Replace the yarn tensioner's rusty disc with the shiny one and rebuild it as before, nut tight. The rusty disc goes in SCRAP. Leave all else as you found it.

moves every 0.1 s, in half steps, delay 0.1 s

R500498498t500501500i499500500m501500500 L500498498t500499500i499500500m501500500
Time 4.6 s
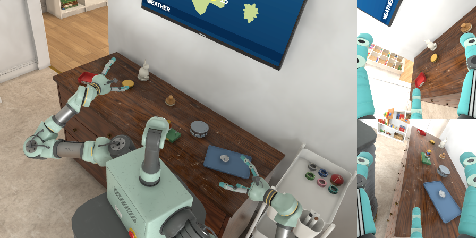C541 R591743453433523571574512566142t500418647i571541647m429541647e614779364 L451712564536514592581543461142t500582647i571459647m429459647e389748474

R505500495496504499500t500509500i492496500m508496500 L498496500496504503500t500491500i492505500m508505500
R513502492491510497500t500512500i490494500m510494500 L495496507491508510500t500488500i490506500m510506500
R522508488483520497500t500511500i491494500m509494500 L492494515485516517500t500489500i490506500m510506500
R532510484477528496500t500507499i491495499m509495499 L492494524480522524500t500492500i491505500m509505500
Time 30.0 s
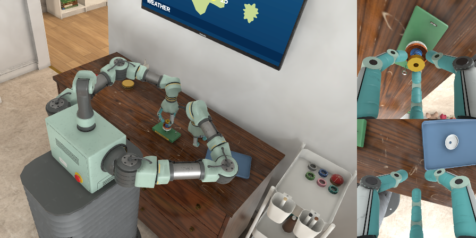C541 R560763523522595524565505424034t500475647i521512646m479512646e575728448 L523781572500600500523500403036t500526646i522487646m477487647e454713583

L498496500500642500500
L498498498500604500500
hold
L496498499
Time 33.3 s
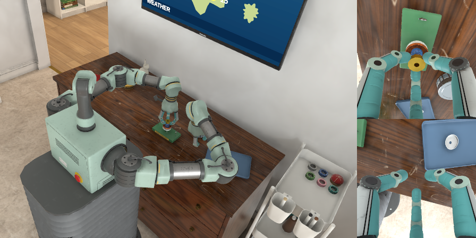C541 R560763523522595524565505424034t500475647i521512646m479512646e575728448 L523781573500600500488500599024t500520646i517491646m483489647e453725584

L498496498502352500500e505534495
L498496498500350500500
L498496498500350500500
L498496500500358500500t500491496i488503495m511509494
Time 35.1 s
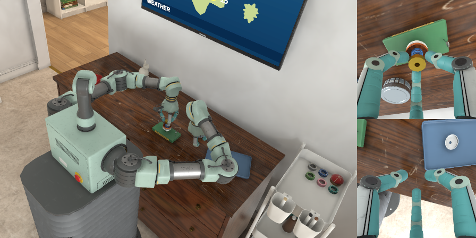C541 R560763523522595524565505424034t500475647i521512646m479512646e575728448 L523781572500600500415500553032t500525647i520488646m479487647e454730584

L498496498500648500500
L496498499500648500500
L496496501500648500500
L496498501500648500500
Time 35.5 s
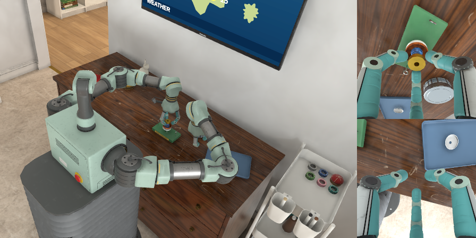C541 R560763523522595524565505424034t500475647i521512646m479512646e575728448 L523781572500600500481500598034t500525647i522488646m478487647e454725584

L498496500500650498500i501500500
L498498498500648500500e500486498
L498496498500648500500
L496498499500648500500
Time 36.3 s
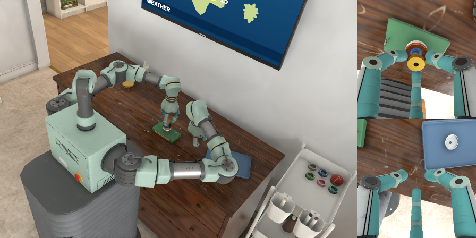C541 R560763523522595524565505424034t500475647i521512646m479512646e575728448 L523781573500600500599500510035t500525647i522487646m478487647e453717584

L498496498498648500500
L496498499500648500500
L496496501500648500500
L498498500500648498500
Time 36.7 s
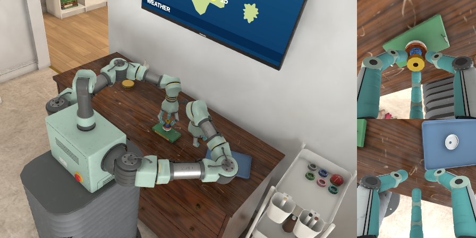C541 R560763523522595524565505424034t500475647i521512646m479512646e575728448 L523781572500600500575500434035t500525647i522487646m478487647e454714583

L498498500500650500500e503496495
L498498498500650500500
L498496500500650500500
L498496498500640500500
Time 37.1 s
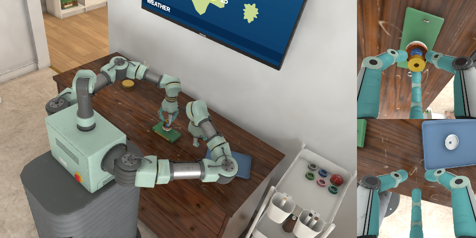C541 R560763523522595524565505424034t500475647i521512646m479512646e575728448 L523781573500600500501500400035t500525647i522487646m478487647e454712582

L496496499500602500500
L496498499500558500500
hold
hold
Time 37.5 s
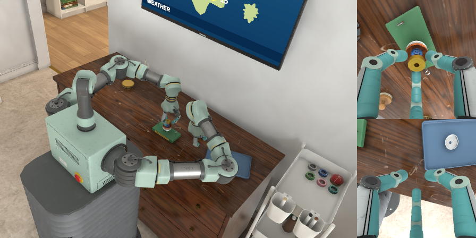C541 R560763523522595524565505424034t500475647i521512646m479512646e575728448 L523781572500600500442500419035t500525647i522487646m478487647e454710582

hold
hold
Lt500495500i496502500m505503499
hold
Lt500495500i496502500m505503500
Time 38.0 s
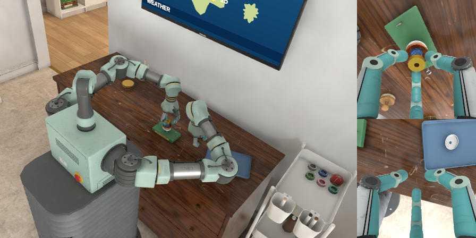C541 R560763523522595524565505424034t500475647i521512646m479512646e575728448 L523781572500600500440500420030t500523647i521488647m480488647e454710582

L498498500500494500500t500495500i496502500m500501500
L498496500500456500500t500500499i496502500
L498498500500410500500t500497499i497501499m504503498
L498498500500372500500t500493497i493503496m510506496
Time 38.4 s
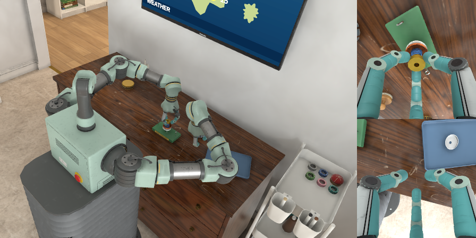C541 R560763523522595524565505424034t500475647i521512646m479512646e575728448 L523781572500600500448500414027t500521647i518490647m481489647e454710582

L496498499500356500500t500491496i491504495m512507495
L496496499500352498500
L498496498500352498500t500492497m510507495
L498496498500352500500i491504496
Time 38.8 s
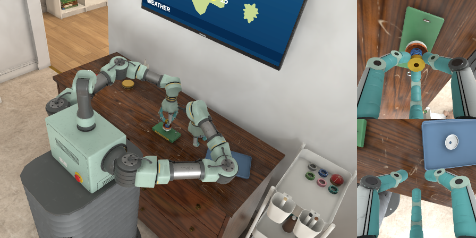C541 R560763523522595524565505424034t500475647i521512646m479512646e575728448 L523781572500600500524500403024t500520646i518490646m483489647e454712582

L498496498500352500500m509508495e502522502
L498496498500350500500
L496496499502350500500
L496496499500350500500
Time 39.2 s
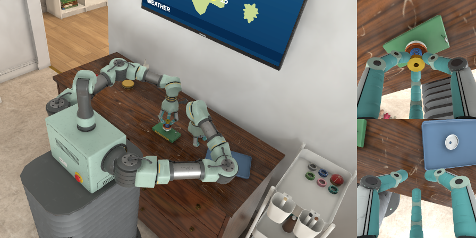C541 R560763523522595524565505424034t500475647i521512646m479512646e575728448 L523781573500600500588500452024t500519646i518490646m483489646e453714583

L498496498500352500500t500492497i489505495m510509495
L498496498500352500500i489504495e504530501
L498496498500352500500t500493497i490504496m509508496
L498496498500350500500t500491496i488504495m510509495
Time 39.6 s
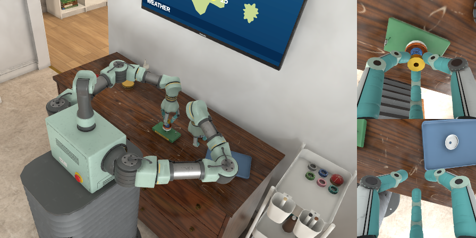C541 R560763523522595524565505424034t500475647i521512646m479512646e575728448 L523781573500600500595500532024t500520646i518490646m483489646e453717584

L498498498500350500500t500490496i487505494m511510494
L498496498500350500500t500489495i486506493m513511493
L498496498500352500500
L498496498500352500500
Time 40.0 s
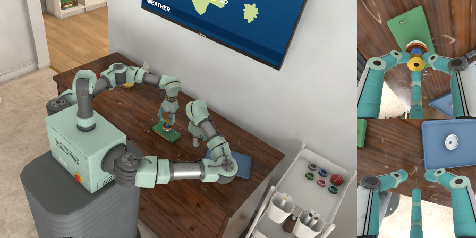C541 R560763523522595524565505424034t500475647i521512646m479512646e575728448 L523781573500600500540500592024t500520646i518490646m483489647e453722584

L498496498500352500500
L498496498500350500500
L498496498500350500500
Re501502504 L500496498500350500500t500491496i488505495m510509494e509536492
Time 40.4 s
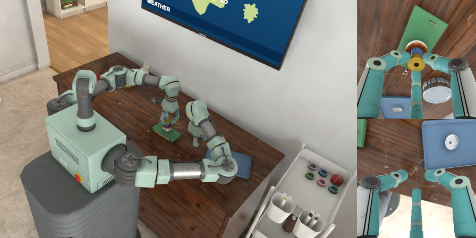C541 R560763523522595524565505424034t500475647i521512646m479512646e575728448 L523781573500600500460500591024t500520646i518490646m483490647e453726584

L500496498500352500500t500490496i487505494m512510494
L500496498500352500500t500489495i486506494m513510493
L498496498500360500500m513509493
L498496498500396500500
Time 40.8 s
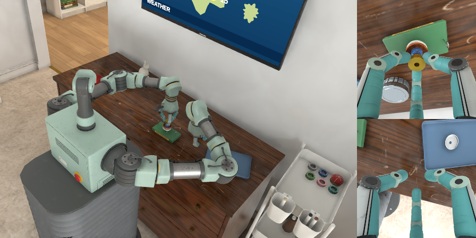C541 R560763523522595524565505424034t500475647i521512646m479512646e575728448 L523781573500600500405500532024t500520647i517491646m483490647e454731584

hold
hold
hold
hold
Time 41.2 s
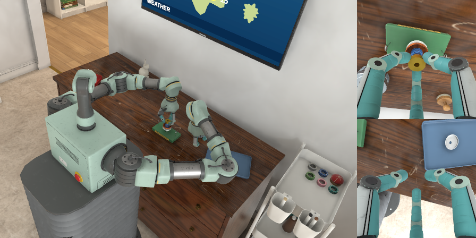C541 R560763523522595524565505424034t500475647i521512646m479512646e575728448 L523781573500600500400500497024t500520647i517491646m482490647e454734583

Lt500491496i490504495m510507495
L498498498500508500500t500497499i497501499m504502499
L498496498500546500500t500501500i501500500m499500500
L498498500500592500500t500502500i502499500m498499500
L498498500500628500500t500503500i503499500m498498500
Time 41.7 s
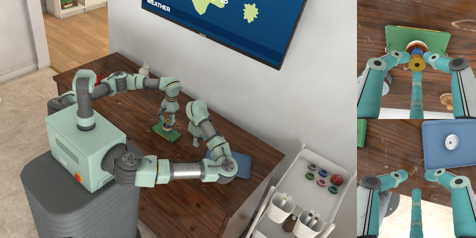C541 R560763523522595524565505424034t500475647i521512646m479512646e575728448 L523781572500600500400500509027t500522647i518490646m480490647e454733583

L496498501500644500500t500504500i504498500m498497500
L496496501500646500500
L496498501500648500500
L498496500500648500500i501499500m499500499e504478497
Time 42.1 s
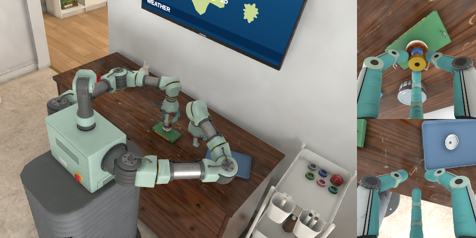C541 R561763523522595524565505424034t500475647i521512646m479512646e575728448 L523781572500600500436500577034t500526647i521488646m478487647e454728584

L498498498500648500500
L498498498500648500500
L498496498500648500500
L496496501500648500500
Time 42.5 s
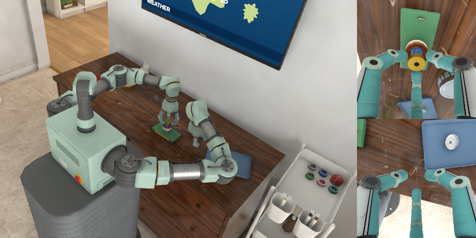C541 R561763523522595524565505424034t500475647i521512646m479512646e575729448 L523781572500600500513500599035t500526647i522488646m478488646e453724584

L496496501500648500500
L496498501498648500500
L498496500500648500500
L498498498500648500500
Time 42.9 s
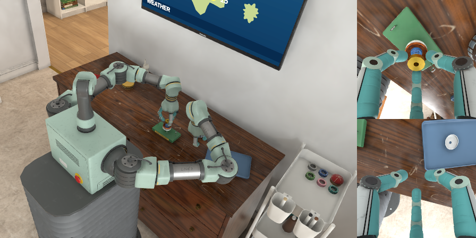C541 R560763523522595524565505424034t500475647i521512646m479512646e575729448 L523781573500600500582500558035t500526647i522488646m478487646e453719584

L498496498500648500500
L496498499500648500500
L496498501500648500500
L496498501500650500500
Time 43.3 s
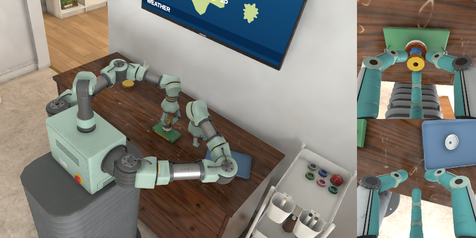C541 R560763523522595524565505424034t500475647i521512646m479512646e575729448 L523781572500600500598500479035t500526647i522488646m478487646e454716583

L496498501500650500500
L498496498498650500500
L498496498498648500500
L498496498500648500500
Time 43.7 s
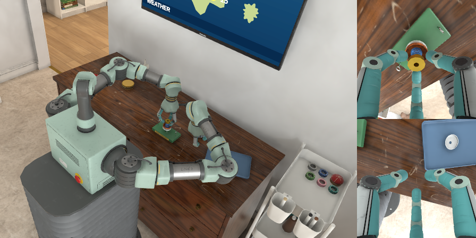C541 R560763523522595524565505424034t500475647i521512646m479512646e575729448 L523781573500600500550500413035t500526647i522488646m478487646e453712582

L498498498500648500500
L498498500500648500500
L496498501500640500500
L496498501500602500500
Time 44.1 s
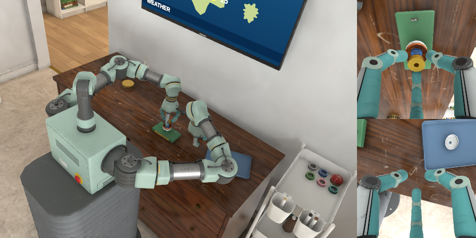C541 R560763523522595524565505424034t500475647i521512646m479512646e575729448 L523781572500600500471500404035t500526647i522488646m478487646e454710581

L496496499500558500500
hold
hold
hold
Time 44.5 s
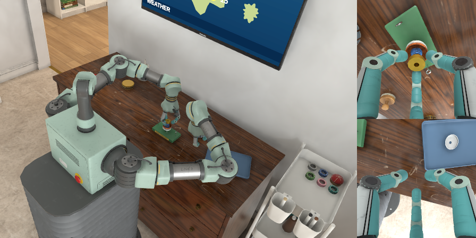C541 R560763523522595524565505424034t500475647i521512646m479512646e575729448 L523781572500600500439500420035t500526647i522488646m478487646e454709581

L498498500
Lt500494499i496502500m504502500
hold
L498498498500502498500t500494500i496502500m504502500
Lt500498500i496502500m504502500
